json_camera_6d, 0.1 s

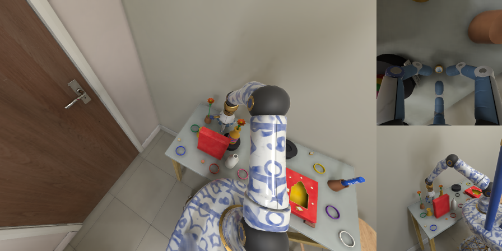R 223 8 889, 0 55 83, 38 -77 51, 30, tips 0 -23 133, 20 12 133, -20 12 133. Base. Camera 767, 0 -55 -83
{"arm": {"position": [0.223, 0.008, 0.889], "rotation": [-0.926, -0.314, 0.209, 0.377, -0.771, 0.513], "gripper": 0.030, "thumb": [0.000, -0.023, 0.133], "index": [0.020, 0.012, 0.133], "middle": [-0.020, 0.012, 0.133]}, "base": [0.000, 0.000, 0.000]}

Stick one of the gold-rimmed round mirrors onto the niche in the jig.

{"arm": {"position": [0.223, 0.010, 0.891], "rotation": [-0.926, -0.314, 0.209, 0.377, -0.771, 0.513], "gripper": 0.030, "thumb": [0.000, -0.024, 0.132], "index": [0.020, 0.012, 0.133], "middle": [-0.021, 0.012, 0.132]}, "base": [0.000, 0.000, 0.000]}
